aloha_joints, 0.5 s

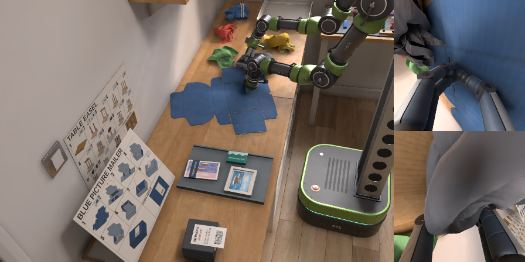R joints 8 18 67 5 -58 -116, 644 -200 32, 20 63 -75, -49 73 48, 0, tips 0 -11 146, 12 -1 144, -12 2 147. L joints -20 15 69 -4 -73 -48, 592 -25 12, 38 -61 -70, -14 71 -69, 0, tips 0 -3 142, 12 -11 148, -12 -6 148. Torso joints 682. Base. Camera 185 1494 1221, 31 -65 -70, -93 -35 -10
[-0.351, 0.254, 1.209, -0.063, -1.274, -0.841, 0.00, 0.000, -0.003, 0.142, 0.012, -0.011, 0.148, -0.012, -0.006, 0.148, 0.138, 0.313, 1.174, 0.093, -1.009, -2.017, 0.00, 0.000, -0.011, 0.146, 0.012, -0.001, 0.144, -0.012, 0.002, 0.147, 0.682, 0.000, 0.000, 0.000]

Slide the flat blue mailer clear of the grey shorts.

[-0.446, 0.381, 1.122, -0.210, -1.190, -0.799, 0.00, 0.000, 0.004, 0.145, 0.012, -0.002, 0.146, -0.012, -0.002, 0.146, 0.132, 0.310, 1.160, 0.093, -0.990, -2.011, 0.00, 0.000, 0.014, 0.132, 0.012, -0.015, 0.137, -0.012, -0.017, 0.136, 0.682, 0.000, 0.000, 0.000]
